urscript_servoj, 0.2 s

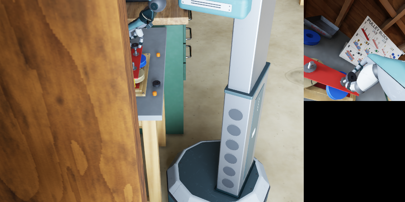R joints -9 69 131 -56 0, 411 72 983, -1 0 -100, 99 16 -1, 17, tips 15 24 124, 16 68 125, 6 45 63. Torso joints 966. Base. Camera -408 1299 1847, 40 -66 -63, -87 -48 -6
servoj([-0.1610, 1.1968, 2.2870, -0.9827, -0.0010])
rq_move(210)
set_thumb([0.015, 0.024, 0.124])
set_index([0.016, 0.068, 0.125])
set_middle([0.006, 0.045, 0.063])
set_torso([0.966])
set_base([0.000, 0.000, 0.0000])

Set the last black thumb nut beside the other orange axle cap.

servoj([-0.1435, 1.1645, 2.3366, -0.9997, 0.0002])
rq_move(250)
set_thumb([0.017, 0.037, 0.121])
set_index([0.017, 0.055, 0.122])
set_base([0.000, 0.000, 0.0001])
